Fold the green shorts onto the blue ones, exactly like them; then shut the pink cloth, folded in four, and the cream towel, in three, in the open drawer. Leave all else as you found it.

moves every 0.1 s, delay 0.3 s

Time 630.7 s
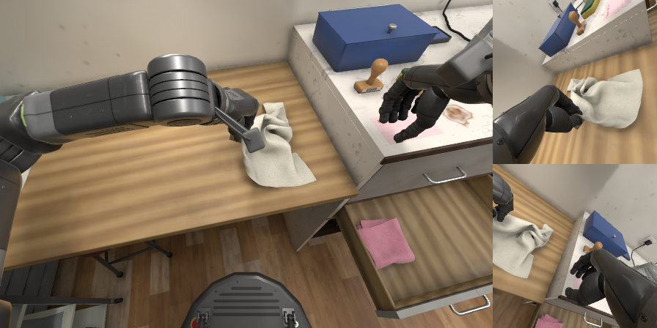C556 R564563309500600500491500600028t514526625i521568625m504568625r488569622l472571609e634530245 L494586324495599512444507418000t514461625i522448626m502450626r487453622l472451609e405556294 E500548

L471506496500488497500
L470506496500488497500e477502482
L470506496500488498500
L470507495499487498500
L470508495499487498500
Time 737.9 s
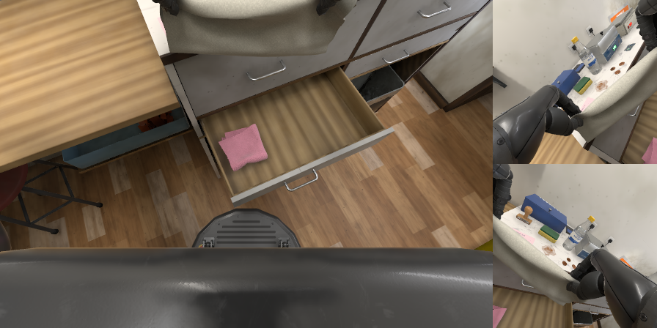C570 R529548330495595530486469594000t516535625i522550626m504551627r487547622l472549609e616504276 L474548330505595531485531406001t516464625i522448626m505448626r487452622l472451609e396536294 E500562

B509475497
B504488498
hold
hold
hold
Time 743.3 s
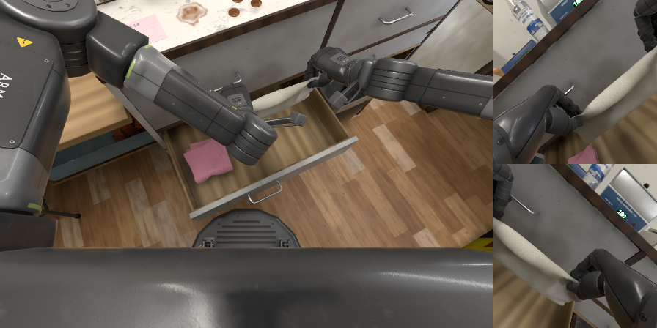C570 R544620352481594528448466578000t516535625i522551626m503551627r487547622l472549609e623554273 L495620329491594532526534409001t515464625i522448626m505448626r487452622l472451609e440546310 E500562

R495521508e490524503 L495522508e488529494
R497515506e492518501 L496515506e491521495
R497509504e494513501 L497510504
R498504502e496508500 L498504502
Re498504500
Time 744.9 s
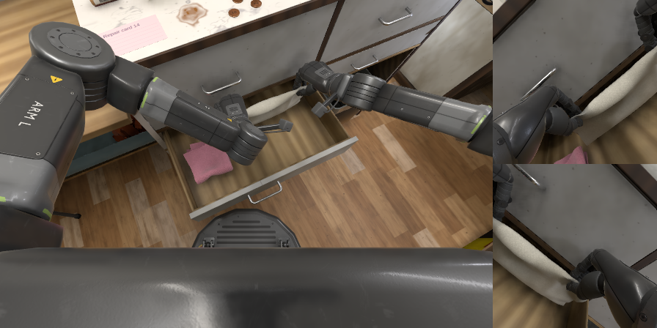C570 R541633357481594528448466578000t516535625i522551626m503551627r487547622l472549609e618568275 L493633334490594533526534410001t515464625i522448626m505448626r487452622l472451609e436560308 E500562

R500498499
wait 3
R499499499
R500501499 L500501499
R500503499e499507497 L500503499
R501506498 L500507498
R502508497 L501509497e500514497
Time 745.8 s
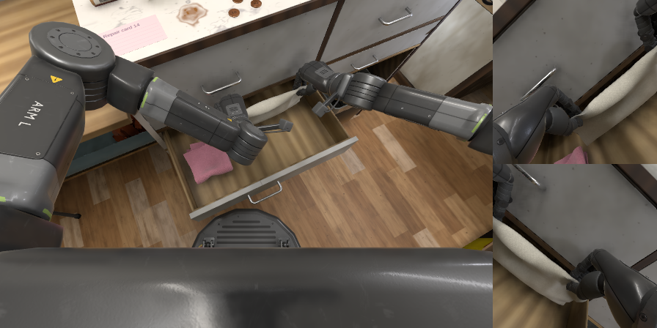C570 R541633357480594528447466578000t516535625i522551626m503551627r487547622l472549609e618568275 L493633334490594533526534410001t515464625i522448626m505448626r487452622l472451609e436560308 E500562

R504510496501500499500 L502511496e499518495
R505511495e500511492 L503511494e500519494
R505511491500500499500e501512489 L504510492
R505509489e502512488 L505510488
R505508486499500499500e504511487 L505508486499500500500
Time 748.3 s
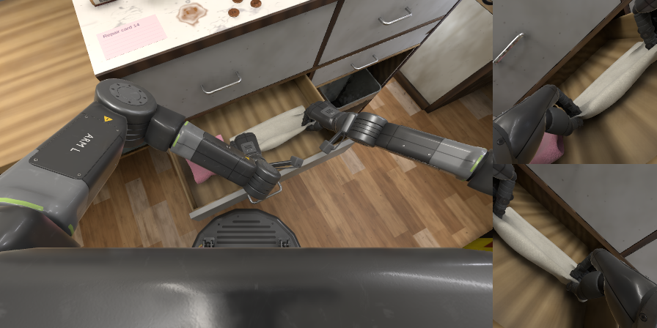C570 R552655337488598517445479581000t516535625i522551626m504551627r487547622l472549609e622577261 L503655314494598520527521406001t515464625i522448626m505448626r487452622l472451609e445580301 E500562

hold
Rt505544476i497477488m502487492r500502501l499502500 L499499499t506456476i496524488m500512493r500498500l500498500
R499499499499500499500t502521491i499499499m500502497r500509501l498510501 Lt502479491i498505497m499497498r500492500l498490501
Rt500492499i500518500m500519499r499527502l498523501 L499500499499500500500t500508499i499483500m499481499r499475500l498478501
R499499499498500499500t499479499i500524499m501525500r500524500l500524500 L500500499498500500500t500521500i499476500m498477500r499474500l500477500
R500499498498500499500t499473500i499523498m502521499r501519499 L500500499497500499500t500525500i500477498m499479499r501481499l501484499
R500499498497500498500t499484500i500513499r501509498l501510499 L500499498497500499500t500516500i500487499m500490500r501491499l501490499
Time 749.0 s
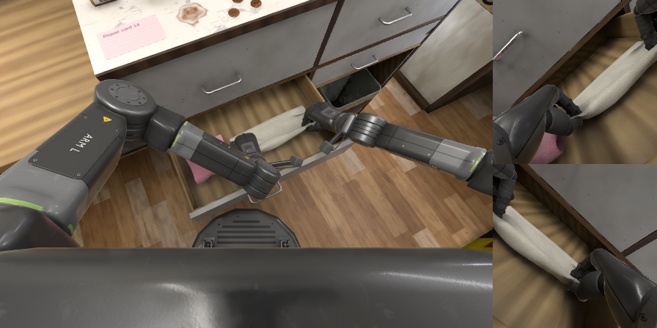C570 R552655337489598517445480581000t516539624i521555627m502553626r487553622l471555610e622577261 L503655314494598520527520406003t515463625i521446626m505444626r487447622l471445610e444580301 E500562

R500500497497500497500t500495500i500504500l502506499 L499500498497500499500t500505500i500496500m500498500l501494499
R500499498497500497500i500499500m500501500 L500500498497500499500t500499500
R500500498497500498500 L500500498497500499500i500501500l501498500
R500499499497500498500t500501500i500499500 L500499498496500499500t500499500
R500500498497500498500 L499500498496500499500
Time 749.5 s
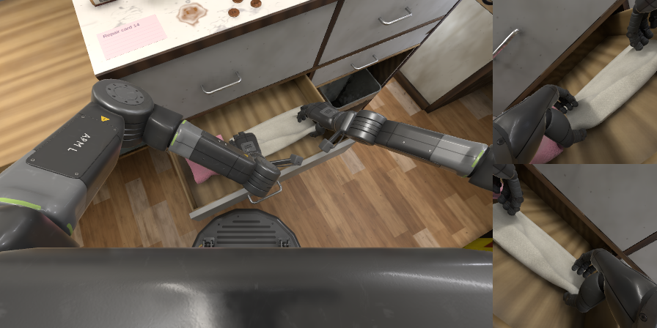C570 R553655336492599513444485582048t515515624i521578625m504578625r488578622l472579609e622575263 L503655313495599515528516405048t515485624i521422626m504422625r487422622l472421609e443580301 E500562

R499499498497500498500 L499500499497500499500
R499499498498500498500 L500500498497500499500
R499499499498500498500
L500499498498500499500
hold
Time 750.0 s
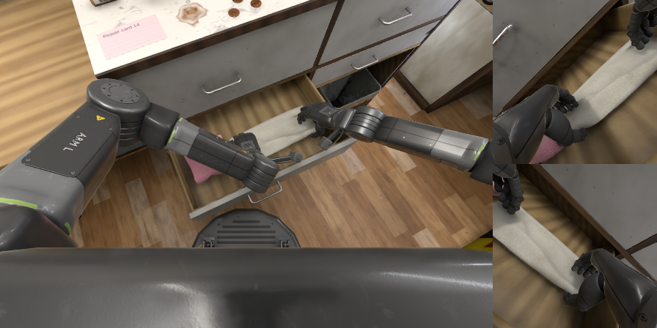C570 R553655335495600508444491582046t515516624i521577625m504578625r488578621l473580609e621574265 L503656313497599510528510404046t515484624i521423625m504423625r487422622l472420609e441579301 E500562

R500499499
R500499499
hold
hold
R499497499499500500500 L499497500
R499493499 L499493500
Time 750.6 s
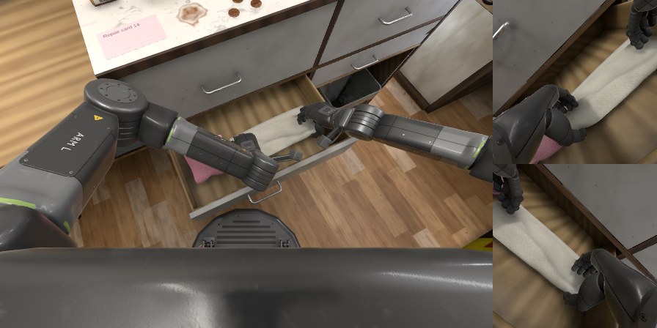C570 R553655335496600506444493582046t515516624i521577625m504578625r488578621l473580609e621573266 L504656312498600507528507404046t515484624i521423625m504423625r487422622l472420609e441579301 E500562

R499488499 L500487500499500499500
R499484499 L500482499e497489506
R499479500499500499500 L499477499
R499475499 L499473499499501500500
R500473499499501499500 L499471499498502500500
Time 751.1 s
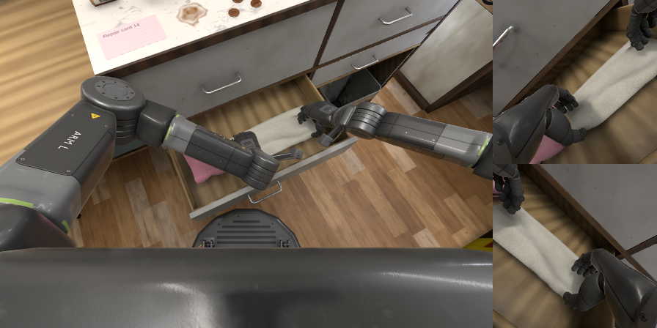C570 R553652335496600505444493582046t515516624i521577625m504578625r488578621l473580609e622571266 L504652312498600506528506404046t515484624i521423625m504423625r487422622l472420609e440577302 E500562

R500473497499502500500 L499471498498504499500
R500474497499503500500 L498472497498505499500e492482506
R500474495500503500500 L497472497499505500500e492481506
R501475494500504500500 L496473496499505500500e492481506
R502475493500504500500 L495474495498505500500
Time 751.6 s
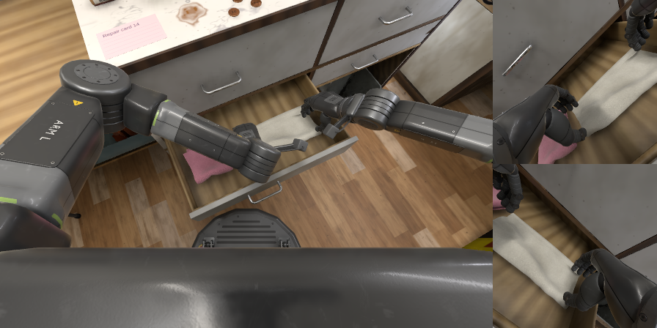C570 R553641334497600504446495584046t515516624i521577625m504578625r488578621l473580609e625566265 L503639311499600504524504403046t515484624i521423625m504423625r487422622l472420609e437570305 E500562

R502476492500503500500 L494474495498505499500
R501476492500503500500 L494474495498504499500
R501479492500503500500 L493478495499504500500
R501482493 L494482495499503500500
R501488494500501500500 L495488496499503500500
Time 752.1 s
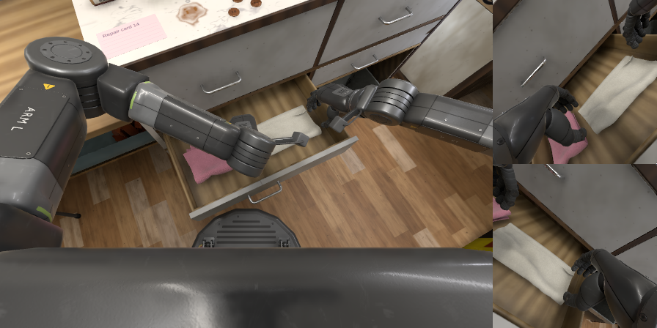C570 R554628331497600504451495587046t515516624i521577625m504578625r488578621l473580609e628561262 L501626309500600501516501401046t515484624i521423625m504423625r487422622l472420609e432562307 E500562

R501492496500501499500 L497491497
R500495497
hold
hold
hold
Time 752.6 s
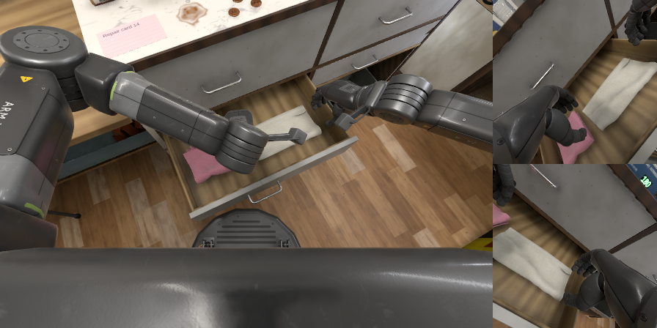C570 R555624329498600504453495588046t515516624i521577625m504578625r488578621l473580609e629559260 L500621308500600500512500401046t515484624i521423625m504423625r487422622l472420609e429559307 E500562

E494498
E475494
E445488
E411481
E381475
E358470
E343467
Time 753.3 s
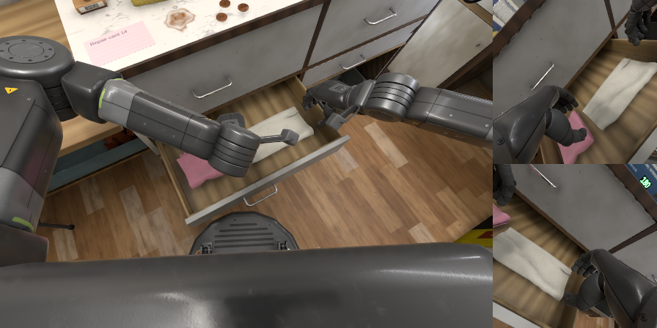C568 R537625336497600504438495579046t515516624i521577625m504578625r488578621l473580609e622560281 L486622306500600500529500404046t515484624i521423625m504423625r487422622l472420609e417560292 E490560

E339466
E344467
E360470
E385475
E418482
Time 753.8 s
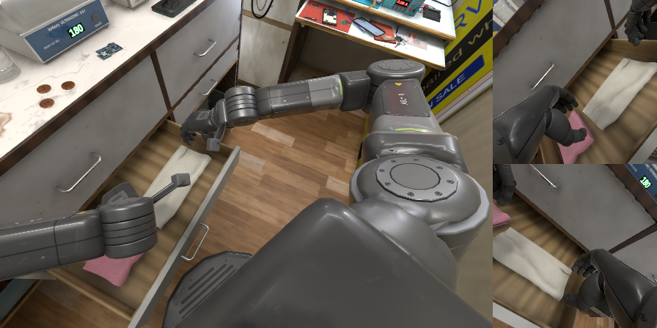C554 R452629327495600501401495513046t515516624i521577625m504578625r488578621l473580609e552564348 L437627270500600500588500452046t515484624i521423625m504423625r487422622l472420609e397564212 E445550

E452490
hold
hold
hold
hold
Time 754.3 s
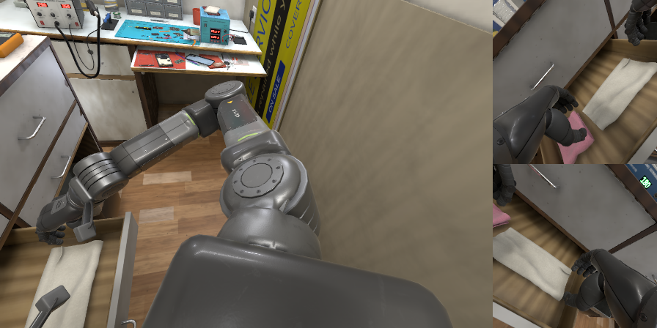C546 R415633296496600499405495470046t515516624i521577625m504578625r488578621l473580609e496568356 L425630238500600500600500494046t515484624i521423625m504423625r487422622l472420609e413568168 E420545

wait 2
E503501
E519504
E547510
E581517
E613523
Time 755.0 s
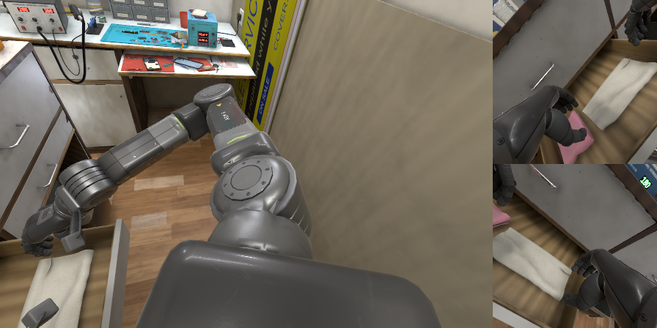C546 R415633296496600499405495470046t515516624i521577625m504578625r488578621l473580609e497568357 L425630238500600500600500493046t515484624i521423625m504423625r487422622l472420609e413568169 E421545

L500499499 E638528
E653531
E656532
E647531
E627527
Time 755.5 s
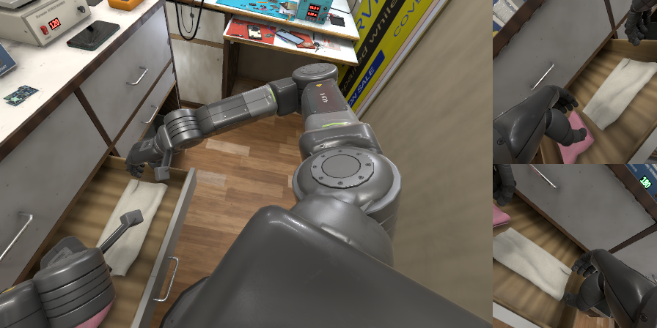C557 R467628333496600501404495526046t515516624i521577625m504578625r488578621l473580609e568563340 L444626279500600500580500441046t515484624i521423625m504423625r487422622l472420609e396564227 E453552

E598521
E562513
hold
hold
hold
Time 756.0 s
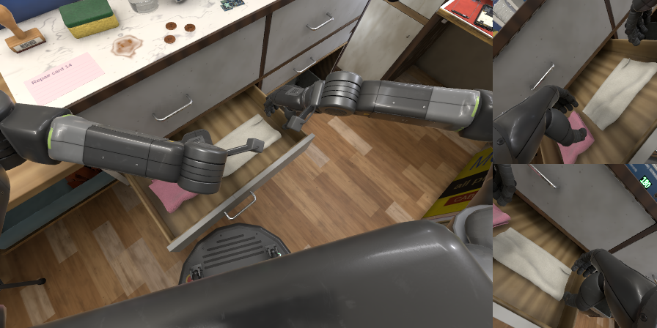C568 R536625336497600504438495578046t515516624i521577625m504578625r488578621l473580609e622560282 L486622306500600500530500405046t515484624i521423625m504423625r487422622l472420609e416560292 E489559

hold
hold
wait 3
Re500510495
Re499518492
Re498523490
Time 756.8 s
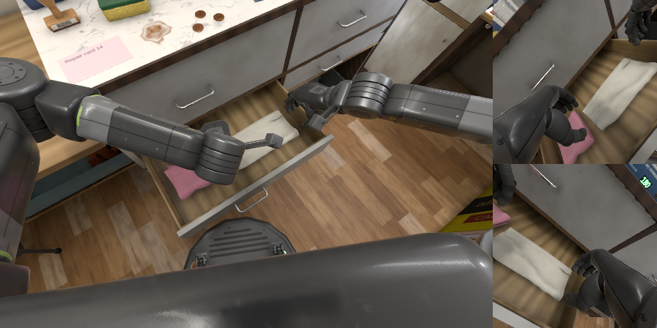C568 R541625335497600504441495581046t515516624i521577625m504578625r488578621l473580609e624560277 L489622306500600500526500403046t515484624i521423625m504423625r487422622l472420609e419560295 E492560

Re498522490
Re497522490
Re496524489
Re494525489
Re493527488
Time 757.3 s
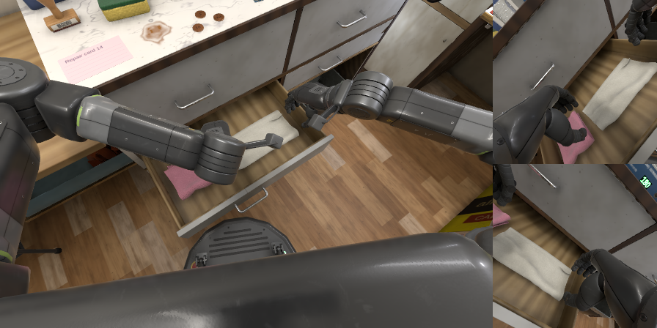C568 R541625335497600504441495581046t515516624i521577625m504578625r488578621l473580609e623569272 L489622306500600500526500403046t515484624i521423625m504423625r487422622l472420609e419560295 E492560

R499499500e491528488 Le501496501
Re489529488
R499499500500500500500e486530487
R499499499e483533486
Re480534485
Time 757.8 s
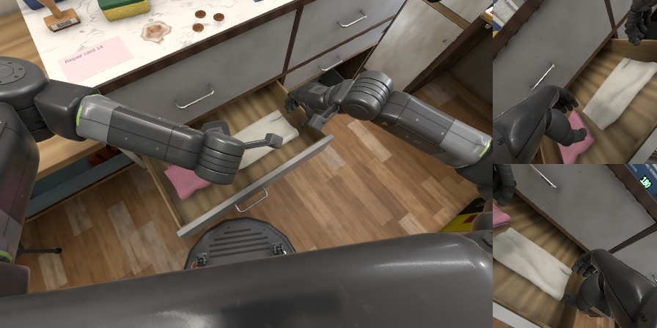C568 R541625335497600504441495581046t515516624i521577625m504578625r488578621l473580609e620582267 L489622307500600500526500403046t515484624i521423625m504423625r487422622l472420609e419559296 E492560

Rl500499500e477534486 Lm500499500
R500498497501500500500t500505500i500495500m500496500r500495500l500494500e484524488 Lt500506500i500494500m500494500r500494500l500495500
R502498495501499500500e498507491 L499498498t500512500i500488500m500488500r500489500l500490499
R505497490502498501500i500495500m500496500r500495500l500495500e514490491 L498497498t500516500i500484500m500484500r500484500l501488498
R507496485503497503500t500503500i500496500m500496500r500495500l500495500e525477487 L497495497t500517500i500485500m500483500r500485500l500488496
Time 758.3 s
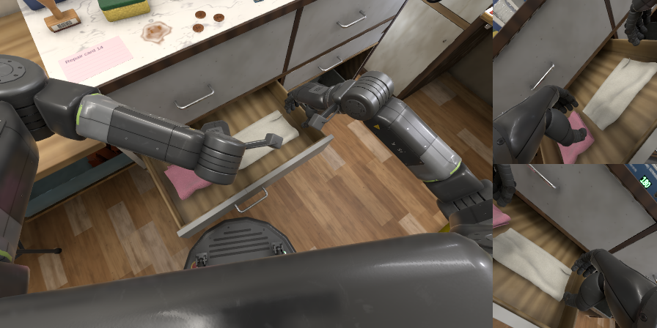C568 R541625334497600504441495581041t515519624i521574625m504576625r488576622l473576609e611596260 L489622306500600500526500403053t515487625i521419625m504419625r487419622l472417609e419559296 E492560

R510497479505496504500t500503500i500496500m500496500r500495500l500495500e533468481 L496495496t500517499i500487500m500483500r500486500l500488495
R512496474506495505500t500503500i500496500m500496500r500495500l500495500e538458476 L496493495500501500500t500512498i500491499r500491500l499490495
R514498470506494505500t500503500i500496500m500496500r500495500l500495500e539449475 L495493495i500493499r500492500l500493496
R514498468506493506500t500503500i500496500m500496500r500495500l500495500e535445475 L495492495m500498500l500497498
R512500466506494505500t500503500i500496500m500496500r500495500l500495500 L495493495l501500500
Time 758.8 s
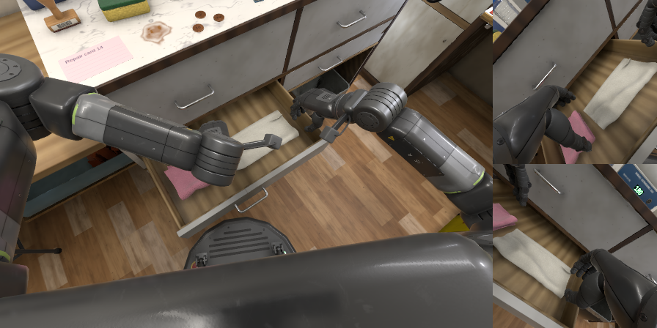C568 R544624328492599509437488577031t515523624i521568625m504570625r488569621l473569609e622586253 L488621305500600500525500403096t515510624i521397625m504396626r487398622l472399604e418558296 E492560

R510501466505495505500t499504500i500496500m500496500r500495500l500495500 L495494494l500501501
R507503465504496505500i500496500m500496500r500495500l500495500 L495493494500501500500
R504506465504496505500t500504500i500495500m500496500r500495500l500495500 L495493495l500499500
R502511465504496504500t500504500i500495500m500496500r500495500l500495500 L496493496l500499499
R502515468504497504500t500504500i500495500m500496500r500495500l500495500 L496493495
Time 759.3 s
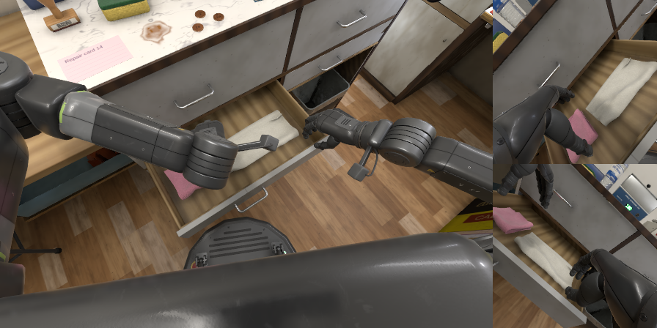C568 R550624311481597518432474569019t515528624i521562625m504563625r488560622l472561609e635563242 L486617303500600500524500403096t515512623i521394624m504394626r487393622l472397603e416557295 E492560

R502520473505498505500t500504500i500495500m500496500r500495500l500495500 L495493495501501500500
R501527479505499506500t500504500i500495500m500495500r500495500 L495493495
R500533484505499505500t500504500i500495500m500495500 L495493495500501500500
R497535491505500505500t500504500i500496500m500495500 L495493495
R495534496505500505500t500504500m500495500 L495493495
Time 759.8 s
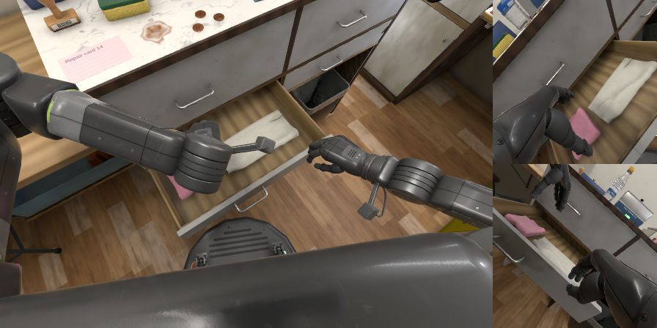C568 R550633299473593525432463564006t515534624i521554626m504556625r488552622l472554609e634564228 L484614301500600501523501403096t515512623i521394624m504394626r487393622l473399604e414555295 E492560

R494529500504500505500t500505500 L496494496
R495523503503500503500t500505500 L497495497
R496516504502500502500t500505500 L497497498500501500500
R497510503t501508497i500495498m501498499 L498498498
Rt503522490i499487494m501494497
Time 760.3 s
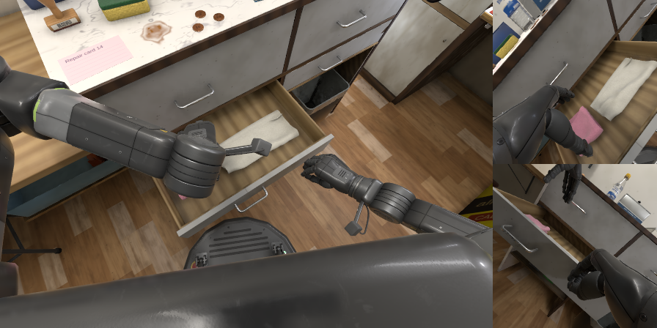C568 R548646298466589531435454561000t515539624i521551626m504551625r488551622l472553609e629576223 L482612299500600500523500403096t515512623i521394624m504394626r487393622l473399604e412554295 E492560

Rt502520491i499487495
Rt501510496i498493497m500498499
Rt500499500i498498499m500500501 L499499500
hold
hold
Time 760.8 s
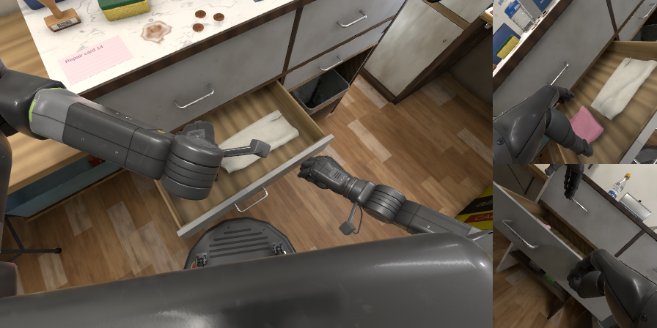C568 R548649299466588532435453560000t515544623i523551626m504549624r488551622l472553609e628578224 L482611299500600500522500402096t515512623i521394624m504394626r487393622l473399604e412554294 E492560

Rm500500499
R500500501 L499500501
hold
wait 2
L499499499
hold
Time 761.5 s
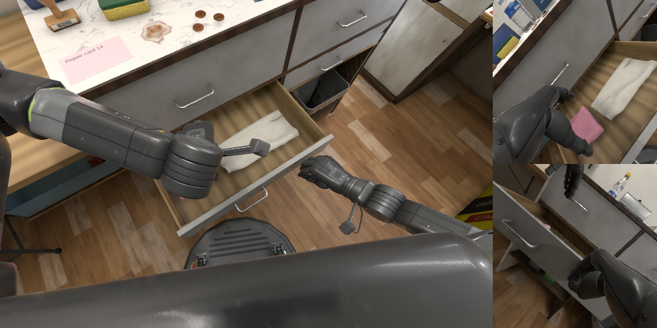C568 R548649299466588532435453560000t515541624i521551625m504550624r488551622l472553609e628578224 L482611299500600500522500402096t515512623i521394624m504394626r487393622l473399604e412554294 E492560

hold
L499499500
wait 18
Ll499498499
hold
hold
hold
hold
hold
hold
hold
hold
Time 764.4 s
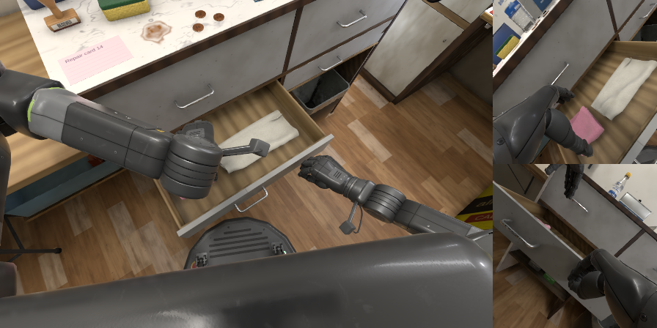C568 R548649299466588532435453560000t515541624i521551625m504550624r488551622l472553609e628578224 L482611299500600500522500402096t515512623i521394624m504394626r487393622l472396602e412554294 E492560

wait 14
R499499500
R498499501500500501500
R497499503501500501500
R496500505501500501500
R494500507501500501500
R493500509501500501500
R493500509501500501500
R493500509502500501500
R493500510502500502500
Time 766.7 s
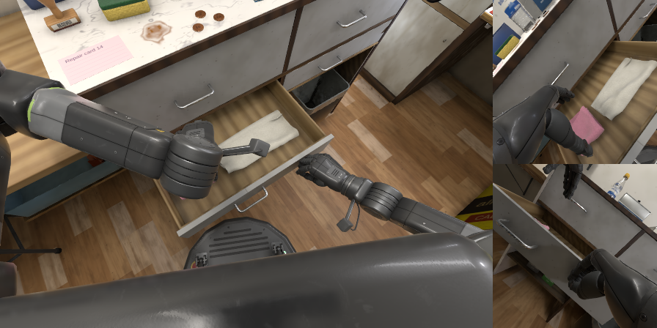C568 R546650302464587533436451560000t515541624i521551625m504550624r488551622l472553609e627580226 L482611299500600500522500402096t515512623i521394624m504394626r487393622l472396602e412554294 E492560

R492500511
R492500511501500501500
R492500511501500501500
R492500510
R492500510501500501500
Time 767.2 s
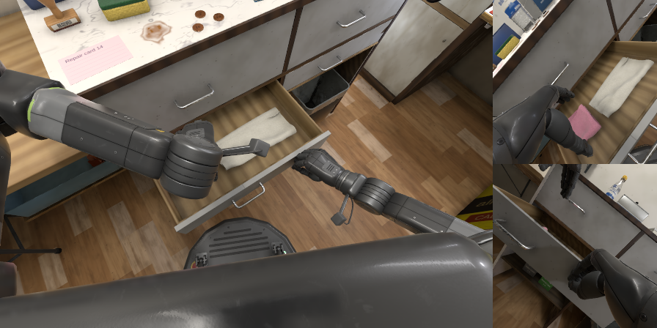C568 R543650307462585535438448558000t515541624i521551625m504549624r488550621l472553609e625584229 L482611299500600500522500402096t515512623i521394624m504394626r487393622l472396602e412554294 E492560

R492500511
R492500511501500501500
R492499511
R493499510500500501500
R493499511500500501500
